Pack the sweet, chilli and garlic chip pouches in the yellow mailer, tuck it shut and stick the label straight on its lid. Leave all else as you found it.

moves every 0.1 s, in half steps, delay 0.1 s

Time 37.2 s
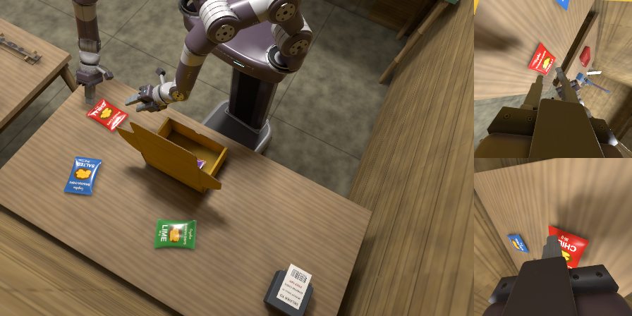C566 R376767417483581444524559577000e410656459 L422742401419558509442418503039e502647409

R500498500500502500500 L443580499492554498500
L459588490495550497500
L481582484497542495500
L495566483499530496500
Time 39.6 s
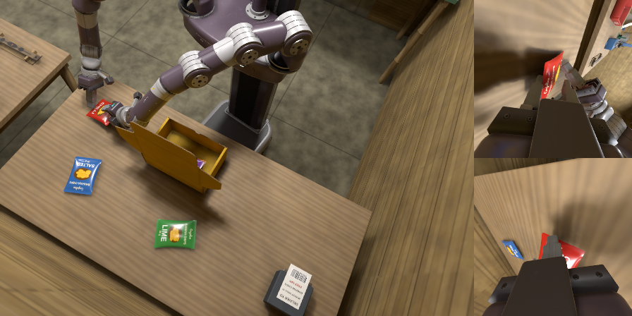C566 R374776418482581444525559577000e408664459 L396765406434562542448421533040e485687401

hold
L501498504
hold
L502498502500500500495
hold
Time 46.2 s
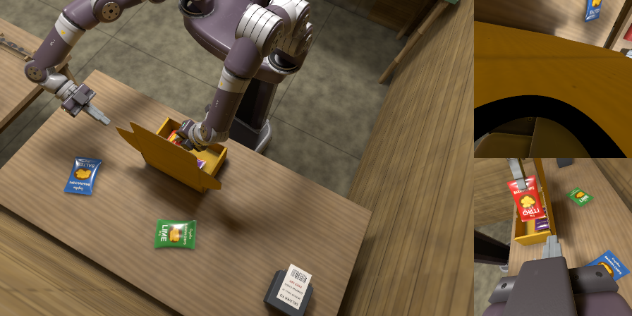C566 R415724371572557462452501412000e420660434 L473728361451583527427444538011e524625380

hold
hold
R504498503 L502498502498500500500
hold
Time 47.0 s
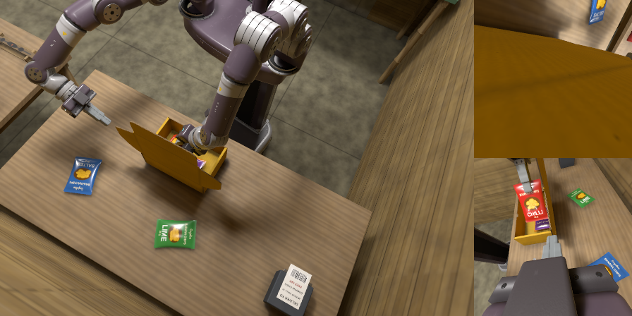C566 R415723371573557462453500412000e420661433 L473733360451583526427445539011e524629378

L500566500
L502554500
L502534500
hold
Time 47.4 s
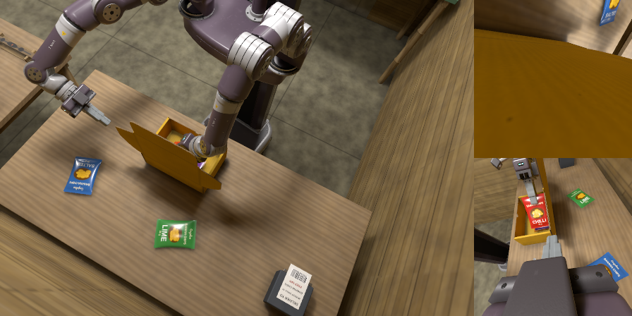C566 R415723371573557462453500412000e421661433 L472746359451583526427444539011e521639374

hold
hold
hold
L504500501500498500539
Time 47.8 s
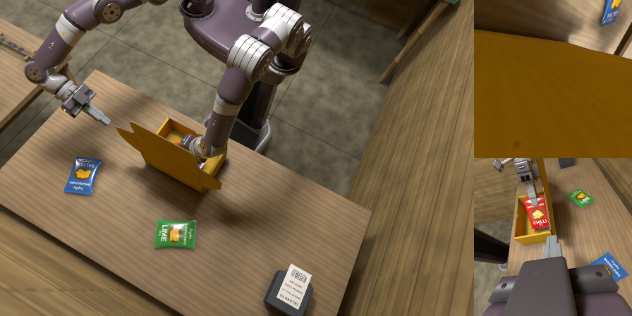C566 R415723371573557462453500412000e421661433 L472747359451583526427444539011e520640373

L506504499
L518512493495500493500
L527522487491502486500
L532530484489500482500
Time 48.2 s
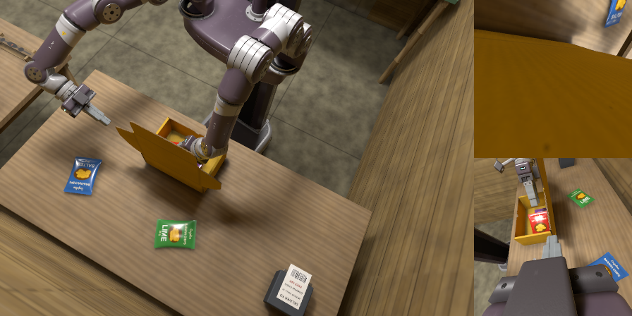C566 R415723371573557462453500412000e421661433 L474748358452584525425446539050e521641373

L536532485490500480500
L538532483490500480500
L536524483491500484500
L527490487497500495500
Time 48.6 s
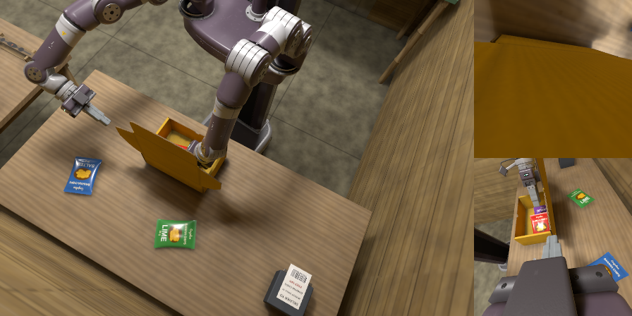C566 R415723371573557462453500412000e421661433 L481755355464592519419460543050e520642372

L518452493503500507500
L509434498507500514500
L504440499509500516500
L502462500
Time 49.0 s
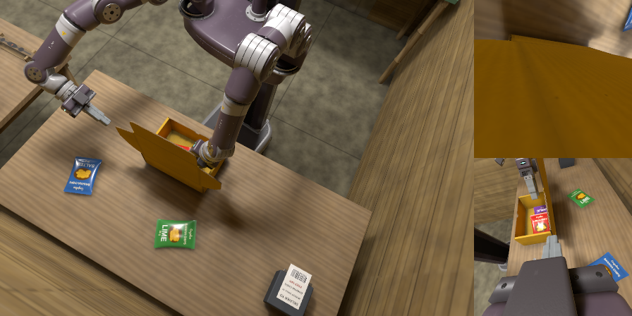C566 R415723371573557462453500412000e420661434 L485749353463591520420458542050e524637372

hold
hold
hold
L502498500
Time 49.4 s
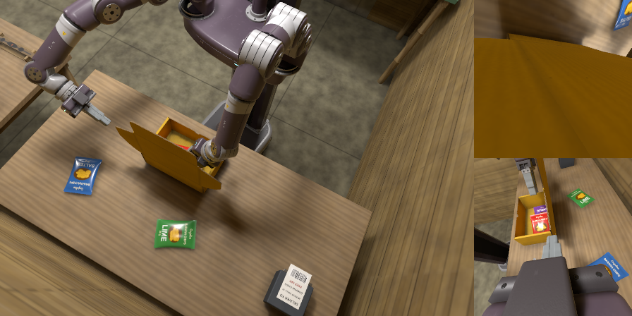C566 R415723371573557462453500412000e420661433 L485744353459589522422453541050e526635372

hold
R502498500500500500535 L516492501500504502485
R502498500 L538482504501510506500
R504498501 L565470503502518511500
L586460501501524515500
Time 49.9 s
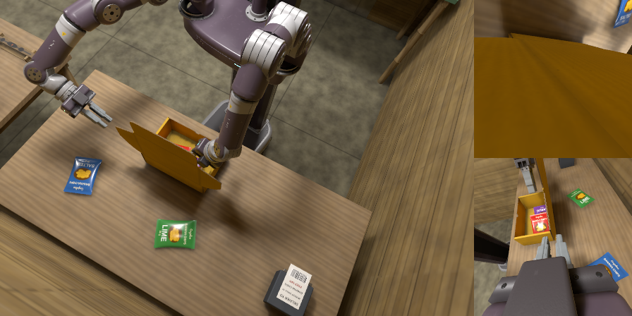C566 R415723371573557462453500412030e420661433 L488743353458588523424452544035e529634372

R506498501 L595456497500530518500
R504500501 L597454493500532520500
R502500498 L595454484500534522500
R502500498 L594454478497536526500
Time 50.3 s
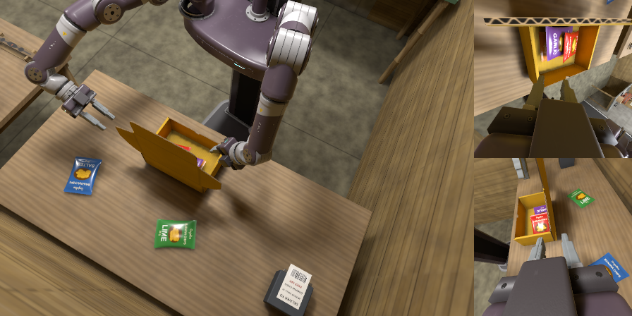C566 R416724371573557462453500412035e421661433 L507734352453582532440444557035e543629370

R504500499 L589454471494540529500
L583456464489542535500
R504500501 L570462457484542538500
R504500501 L551468449478540540500
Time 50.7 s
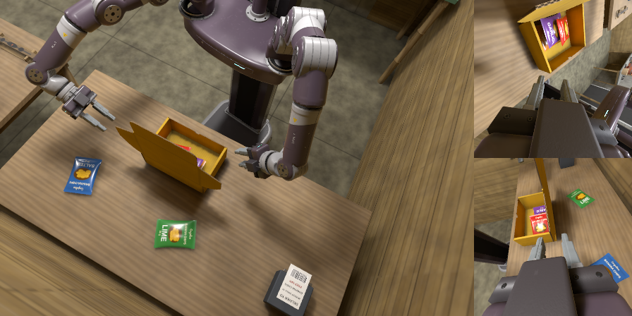C566 R416724370573557462453500412035e421661433 L525725346447573542471437572035e557630366

R504500499 L527478446474536540500
R502500498 L505486444470534539500
L484494446465532540500
R502500502 L466502448463530540500
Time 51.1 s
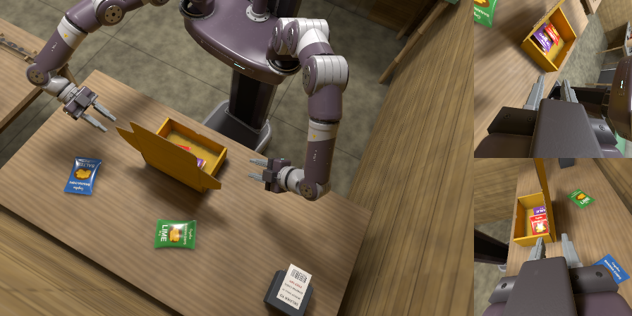C566 R417724369573557462453500412035e421662433 L532720335439565545508449586035e563638361

R502500500 L447510451462528537500
R502500500 L432516454458526534500
R502500500 L426520463461520531500
L430520472466516526500
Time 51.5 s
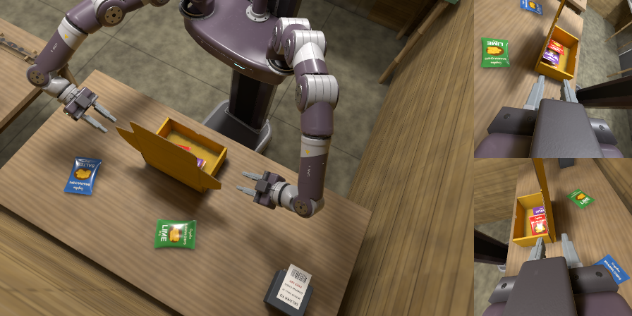C566 R417725369573557462453500412035e421662432 L522722324432560542537479590035e560648355

L448514483478510518500
L475504495488504508500
hold
hold
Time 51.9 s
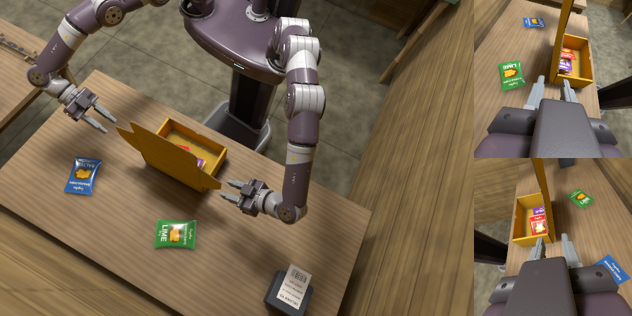C566 R417725369573557462453500412035e421662432 L512725320428557539547499588035e555653354

R502498502
hold
hold
R501500504 L498500502
hold
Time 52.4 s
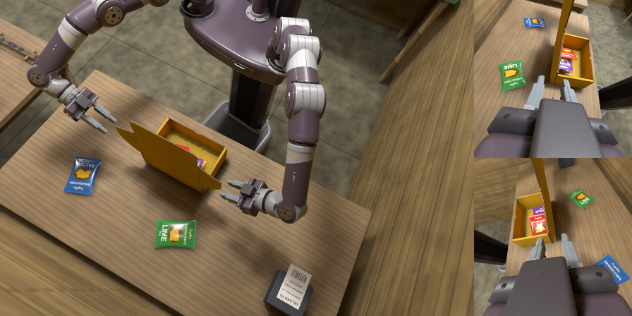C566 R417725369573557462453500412035e421662432 L512725320428558538546500589035e555653354

L499498504
hold
hold
R519508496 L491510515
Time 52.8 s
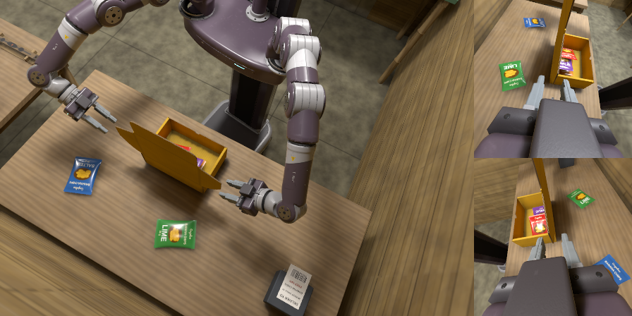C566 R417725369573557462453500412035e421662432 L511725320428558538546500589035e555653354

R537518489 L481522525
R544526484500498502500 L472528529
R544530482 L466528526
R540530482500500500500 L467526522
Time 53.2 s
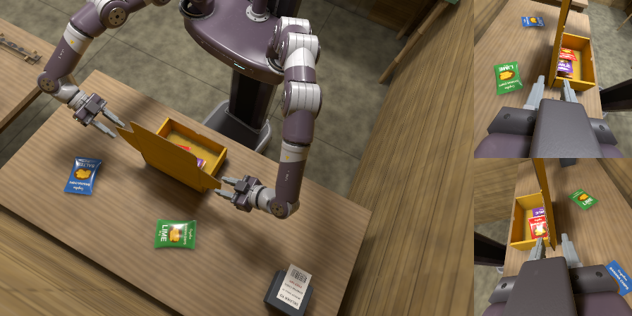C566 R424729366573558462454500411035e424661430 L507730324428558538546500589035e553653354

R536524485 L469522520
R522512492 L481512513
R508504500
hold
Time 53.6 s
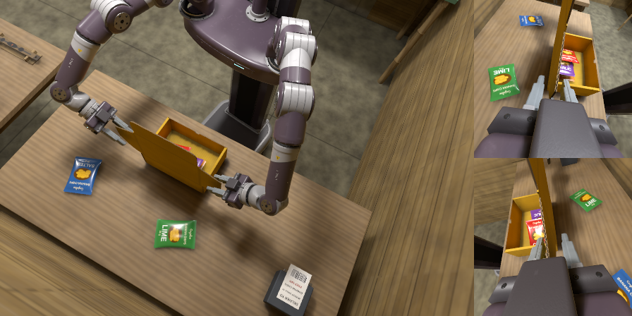C566 R430734363573557462454500411035e427662427 L502734327428558538546500589035e549654355

hold
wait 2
R502498502500500500497 L502498502500500500497
hold
R502498502500500500497
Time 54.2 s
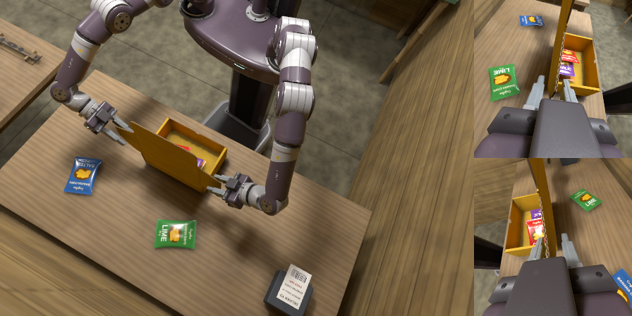C566 R430734363573557462454500411032e427663427 L502734327428558538546500589034e549654355

L500498502500500500497
R499498504500500500497
L500498502500500500497
R500498502500500500497
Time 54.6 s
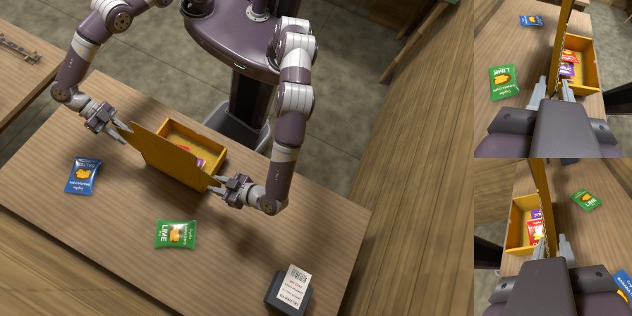C566 R430734363573557462454500411026e427663427 L502734326428558538546500589029e549655355

R502498502 L501496504500500500497
R502498502500500500497
L502498502500500500497
R502498502500500500497
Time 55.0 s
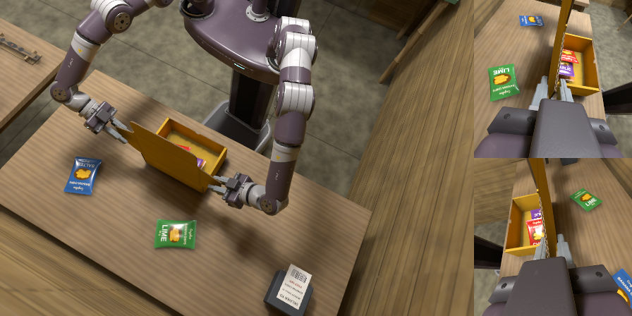C566 R430734363573557462454500411020e427663427 L502734327428558538546500589023e549654355

L500498502500500500497
R502498502500500500497
L500498502498500500497
R499498504498500500497
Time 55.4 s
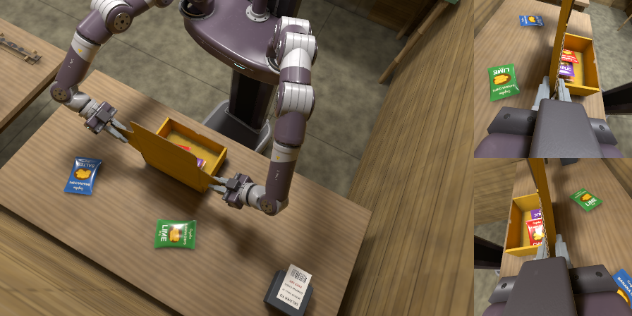C566 R430734363573557462454501411014e427663427 L502734327428557538546499589017e549654355

L500498502500500502497
R502498502500500500497
L502498502500500500497
R502498502500500500497
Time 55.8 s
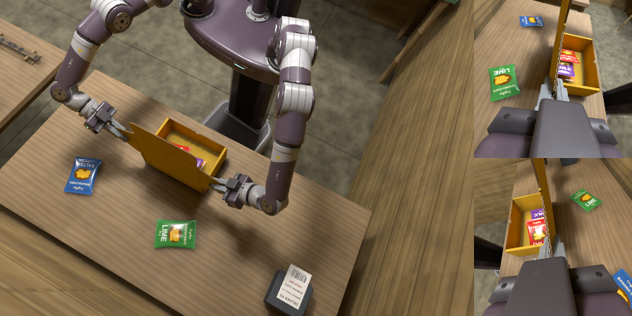C566 R430734363573557462454500411007e427663427 L502734326427557538546500589011e549655354

L501498504500500500497
hold
hold
R503496505500510500500 L501498506500490500500
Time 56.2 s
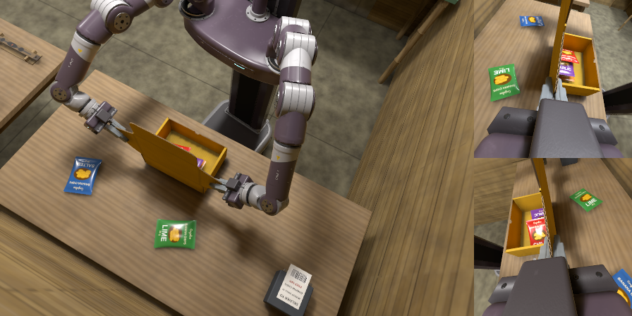C566 R430734363573557462454500411007e427663427 L502734327427557538546500589007e550654355

R506496509500528500500 L504498513500474500500
R513496515498544500500 L504496521500456500500
R520496520498556500500 L505496525500442500500
R525496519500564500500 L504496529500436500500
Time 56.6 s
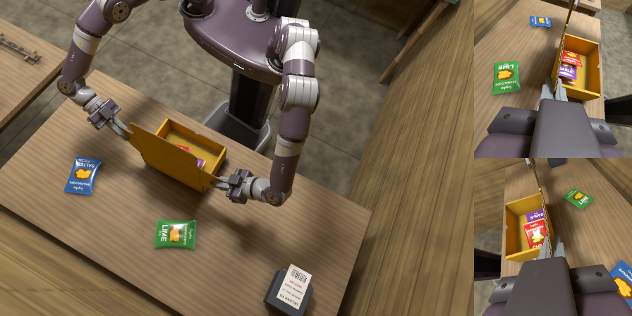C566 R430734364567557453443500418007e428654430 L502734328423557528535500594007e552648358

R527498518500566500500 L500498533502434500500
R530498514500564500500 L496500532502434498500
R531500510502564498500 L492500531502436498500
R531500506502564498500 L487500532500436498500
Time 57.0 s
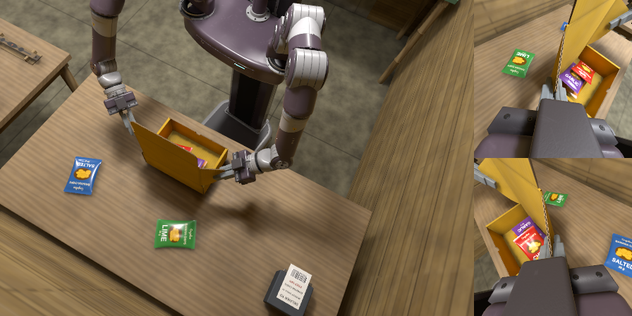C566 R435734368534557425409499458007e436640435 L503733333419557486483500598007e552637367

R534500503500564500500 L484500531500436500500
R536500501496562501500 L482502531498436502500
R538502502491562502500 L481504533493438505500
R539504500487560504500 L483506533490438508500
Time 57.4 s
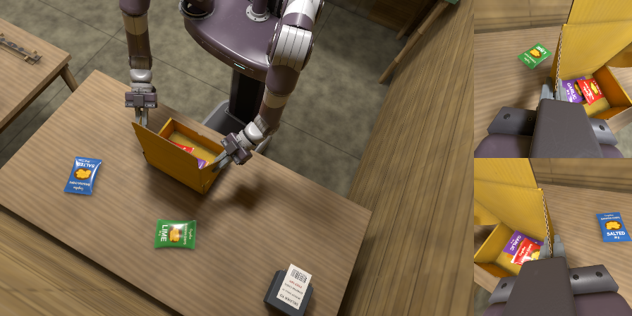C566 R441734369496557418400500505007e452635434 L500734339434556450439500579007e542634378

R537506499483560505500 L483508533488440510500
R536512503474550507500 L487514534478450516500
R534522515460534514500 L494522538465466524500
R529528520453518521500 L503528537458484526500
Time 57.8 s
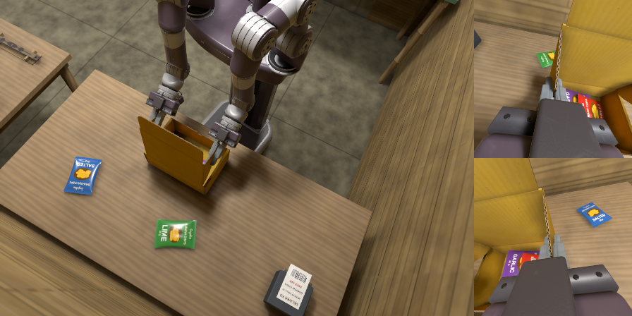C566 R446735370462549421410500543007e473641426 L498735344457548424413500549007e520642391

R522532521453504523500 L507530534456498526500
R518532520457498522500 L508528530457504522500
R514530519461496521500 L507526526460506518500
R511526516471490521500 L506520520465512511500
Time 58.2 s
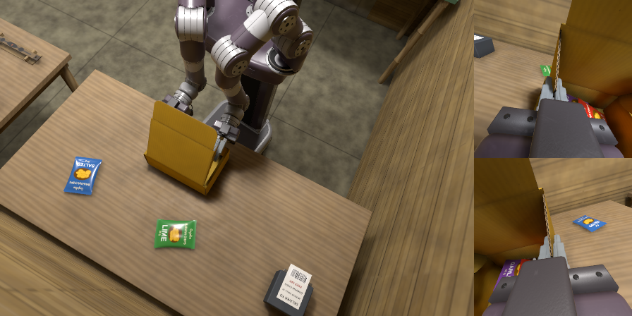C566 R451742375446512416416504554007e483667421 L500742351463513408407496537007e510669398

R504520513483480523500 L507516514471522502500
R500514510492480521500 L506508509480522496500e557546471
R501506504498488512500 L503502507490514498500
hold
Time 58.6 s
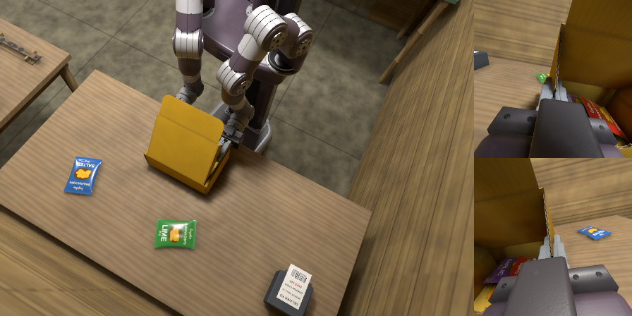C566 R451746378454492411411499546007e478683422 L502747353454493411411501546007e516686395

hold
R504500499500498502500
hold
hold
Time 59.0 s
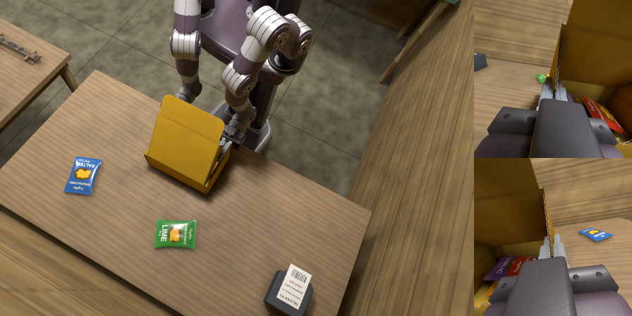C566 R451747378456492411411499545007e477684422 L502747353453492412412502547007e518686394

R504500499500498502540
R504500499500498502540
R504500499500498502540
R504500499500498502540
R504500499502498502540
R502498500500500502524
hold
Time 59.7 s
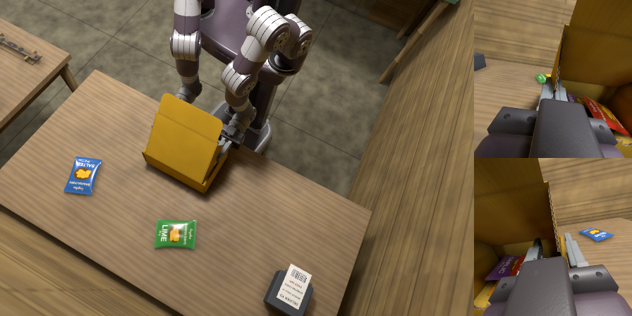C566 R452747378456492410410498544047e477684422 L502747353452492413412502548006e518686394

hold
R505490495504490499500
R513478486511476494500
R517470487516460491500
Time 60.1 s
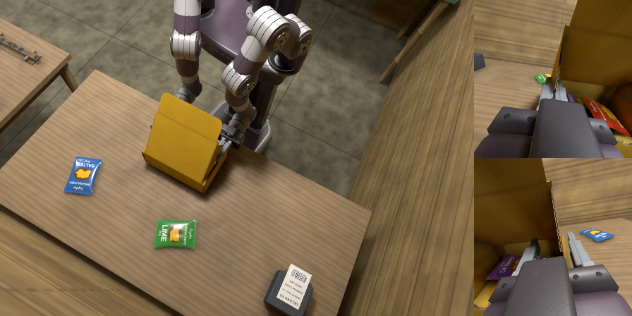C566 R452746378458492409409498542057e476683422 L502747353452492413413502548006e518686394

R518470500516448489500
R523482529512440490500
R534502566502438490500
R539514591498438491500 L500498502498500500500
